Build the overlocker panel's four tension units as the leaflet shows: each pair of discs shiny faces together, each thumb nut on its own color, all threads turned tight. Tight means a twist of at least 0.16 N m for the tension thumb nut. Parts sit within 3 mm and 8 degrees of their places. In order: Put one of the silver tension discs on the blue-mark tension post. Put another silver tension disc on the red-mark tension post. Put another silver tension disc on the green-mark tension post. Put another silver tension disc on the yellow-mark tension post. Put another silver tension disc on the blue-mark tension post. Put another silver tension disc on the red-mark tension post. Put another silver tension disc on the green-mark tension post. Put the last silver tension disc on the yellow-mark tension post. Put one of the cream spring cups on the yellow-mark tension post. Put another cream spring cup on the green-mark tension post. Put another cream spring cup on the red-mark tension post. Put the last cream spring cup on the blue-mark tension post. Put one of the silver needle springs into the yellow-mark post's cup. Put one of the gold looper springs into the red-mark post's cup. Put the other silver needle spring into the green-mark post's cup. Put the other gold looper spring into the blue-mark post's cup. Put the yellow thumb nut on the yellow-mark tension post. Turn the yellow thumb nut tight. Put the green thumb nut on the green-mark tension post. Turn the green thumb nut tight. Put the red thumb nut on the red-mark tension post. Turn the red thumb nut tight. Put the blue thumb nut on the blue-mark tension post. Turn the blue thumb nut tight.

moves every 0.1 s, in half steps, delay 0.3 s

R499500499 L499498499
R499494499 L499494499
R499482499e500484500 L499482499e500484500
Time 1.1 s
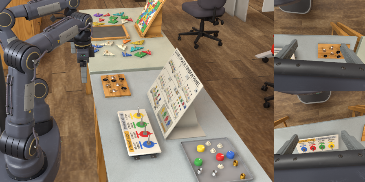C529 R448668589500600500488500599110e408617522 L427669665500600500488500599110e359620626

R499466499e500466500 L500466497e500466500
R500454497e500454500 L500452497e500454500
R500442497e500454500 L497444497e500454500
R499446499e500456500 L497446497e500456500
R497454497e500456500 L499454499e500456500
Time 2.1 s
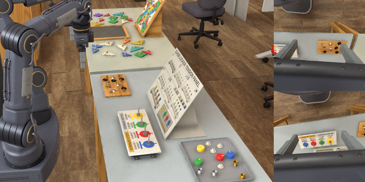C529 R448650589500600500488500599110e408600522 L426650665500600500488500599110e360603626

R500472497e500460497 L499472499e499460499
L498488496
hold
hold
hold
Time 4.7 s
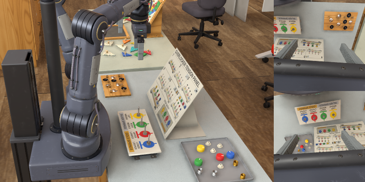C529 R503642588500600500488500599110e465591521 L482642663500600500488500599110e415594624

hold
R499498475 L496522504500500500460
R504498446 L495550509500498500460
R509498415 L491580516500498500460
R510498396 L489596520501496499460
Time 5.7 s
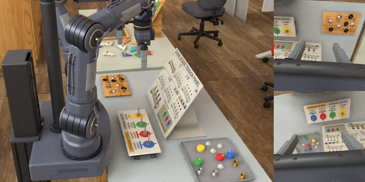C529 R507642565500600500488500599110e460592500 L481666669500600499486500599056e418593626

R510496388 L488606530
R512496385 L488610530500496500500
R511498387 L488608530501496501500
R511498387 L487608529503496500500
R511498387e473522458 L488608527501496499500
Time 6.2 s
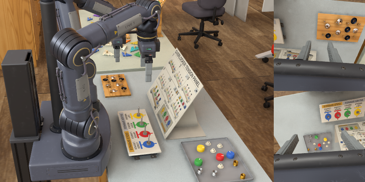C529 R510641536500600500488499599110e452597483 L478694677500600499483501599041e429593637

R511498387 L489606523
R512498388 L493596519501498499500
R510500391 L495576511
R508502398 L496552507
R506504421 L497526503500498500500
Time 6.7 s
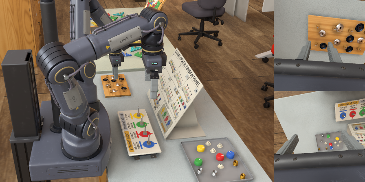C529 R514641504500600500488500599110e445602473 L475724684500600499480501598041e445599655

R504506449
R502504477e498506493
R500502492
hold
hold
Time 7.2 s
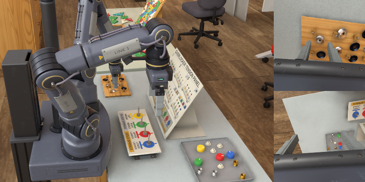C529 R516642487500600500488500599110e442604471 L475731685500600500479500598041e449603661

hold
hold
R497498500
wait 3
L497514500
L496528499
L496536499
L497532500
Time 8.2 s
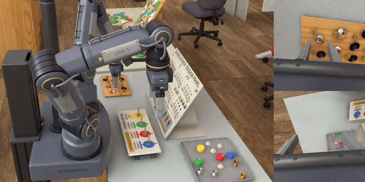C529 R516642487500600500488500599110e442604470 L475731685500600500479500598041e450603661

L497522500e509516520
L499512501e502508513
Le500504506
hold
hold
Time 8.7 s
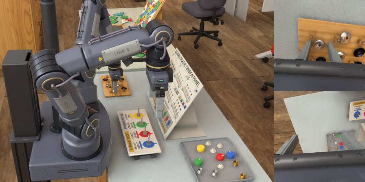C529 R516642487500600500488500599110e442604470 L474739685500600500479500598041e453607666

L500502500500500500480
hold
hold
hold
hold
hold
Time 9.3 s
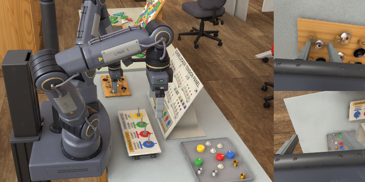C529 R516642487500600500488500599110e442604470 L474739685500600500479500598030e453607666

L499498499
L499480499500502500500
L500460494500504500500
L506444473500504500500
L516444449500504500500
L523452423500506500500
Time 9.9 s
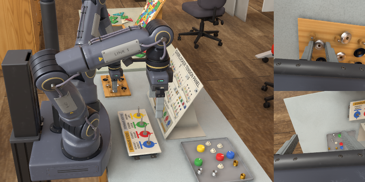C529 R516642487500600500488500599110e442604470 L474736685500600500480500598029e451605664

L529462409500506500500
L531470400500506500500
L532476396499506499500
L534480394499506499500
L532482396497506500500
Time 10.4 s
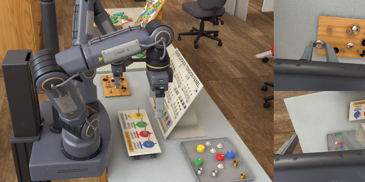C529 R516642487500600500488500599110e442604470 L480724666500600501485499599029e444597651

L532486396499506501500
L532488396499506501500
L534490394499506499500
L534490394499504499500
L534492394499504499500
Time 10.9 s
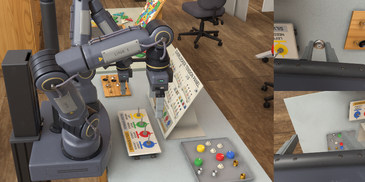C529 R516642487500600500488500599110e442604470 L488720642500600501490499599029e446596649

L535492393497506500500
L535494393497506500500e579514484
L534494394497506500500
L532496396
L534496394500506500500
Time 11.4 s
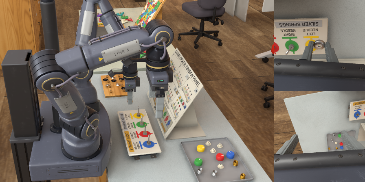C529 R516642487500600500488500599110e442604470 L497717615500600501495499600029e462598646

L534498394500506500500
L532498396499506499500
L531500397499506499500
L532502396499506499500
L531506403499504499500
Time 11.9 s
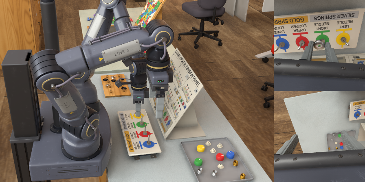C529 R516642486500600500488500599110e442604470 L506717588500600501500499600029e481602634

L527508413500504500500e548530441
L521510432500504500500
L513512457
L505508483499502499500
L500502497
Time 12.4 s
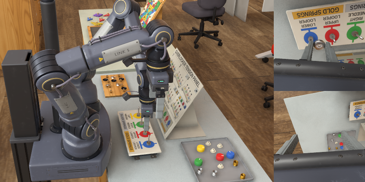C529 R516642486500600500488500599110e442604470 L515718563500600501504499600029e494609617

hold
hold
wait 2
L497498503
hold
L497498503
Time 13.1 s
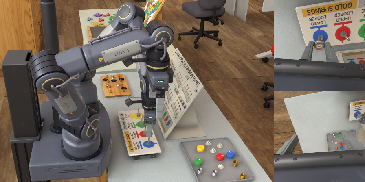C529 R516642486500600500488500599110e442604470 L516719559500600500505500600029e496611615

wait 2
L496500504
L496504507
L497504506
L497504503
L497506500
L497510500
L499508501
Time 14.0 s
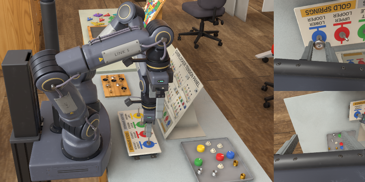C529 R516642486500600500488500599110e442604470 L516721560500600500505500600029e496611615

hold
hold
hold
L497514503
L497530503
L497538500
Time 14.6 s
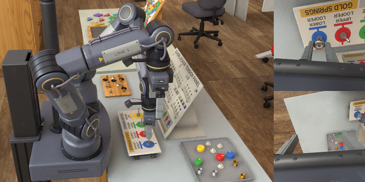C529 R516642486500600500488500599110e442604470 L516722560500600500506500600029e496611615

L497536500
L497526500
L497514503499500499510
L497504503500500500509
hold
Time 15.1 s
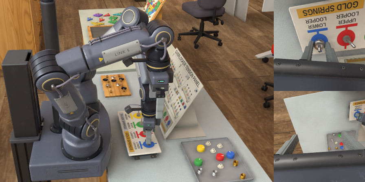C529 R516642486500600500488500599110e442604470 L516730560500600501505499600029e500615611

hold
L499494501
L499474501
L497452503499498499503
L495442511499496499500
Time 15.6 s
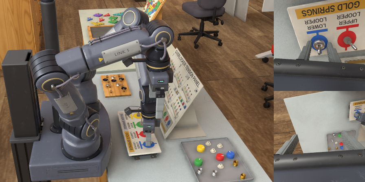C529 R516642486500600500488500599110e442604470 L515731560500600501506499600038e500615611

L491446527500492500500
L483460558500488500500
L474474591500484500500e455470573
L468486610499484501500
L468492613499484501500
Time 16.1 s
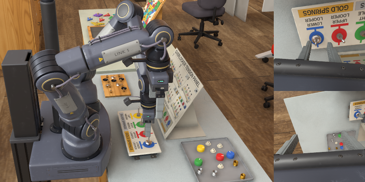C529 R516642486500600500488500599110e442604470 L514719565501600500500500600041e492607619

L468496615500482500500
L466498614503482500500
L466500614501482501500
L469500611500484500500
L468502615500484500500
